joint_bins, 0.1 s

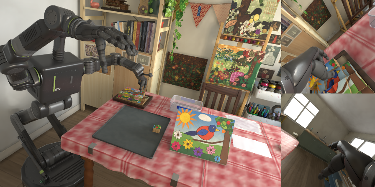R joints 140 26 -92 41 -89 49 -172, 749 -242 551, 63 8 -77, 76 15 63, 96, tips 15 -12 123, 21 106 124, 4 106 125, -13 107 122, -28 104 102. L joints 103 100 -90 118 56 -107 112, 323 581 84, 0 1 -100, 16 -99 -1, 30, tips 15 -15 125, 15 -77 125, 6 -43 74, -10 -41 65, -22 -40 58. Torso joints 156. Base. Camera 1106 -657 702, -49 77 -41, 80 58 12

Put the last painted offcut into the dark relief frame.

128 128 128 128 128 128 128 255 128 128 128 128 128 128 128 128 128 128 128 128 128 128 128 127 126 129 132 126 137 116 80 128 128 128 128 128 128 128 128 128 128 128 128 128 128 128 128 128 128 128
